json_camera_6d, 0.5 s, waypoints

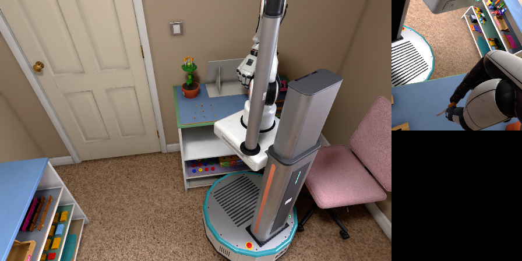R 340 -285 1544, 7 64 77, -63 63 -46, 0, tips 21 53 177, 23 82 179, 9 63 92, -15 60 82, -31 58 74. Base. Camera 1766, -4 -74 -67
{"arm": {"position": [0.340, -0.285, 1.544], "rotation": [0.776, 0.447, -0.445, -0.627, 0.628, -0.461], "gripper": 0.000, "thumb": [0.021, 0.053, 0.177], "index": [0.023, 0.082, 0.179], "middle": [0.009, 0.063, 0.092], "ring": [-0.015, 0.060, 0.082], "little": [-0.031, 0.058, 0.074]}, "base": [0.000, 0.000, 0.000]}

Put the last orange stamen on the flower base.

{"arm": {"position": [0.275, -0.325, 1.544], "rotation": [0.334, 0.814, -0.475, -0.939, 0.329, -0.096], "gripper": 0.000, "thumb": [0.022, 0.061, 0.175], "index": [0.024, 0.074, 0.177], "middle": [0.009, 0.063, 0.091], "ring": [-0.015, 0.060, 0.082], "little": [-0.030, 0.058, 0.074]}, "base": [0.000, 0.000, 0.000]}
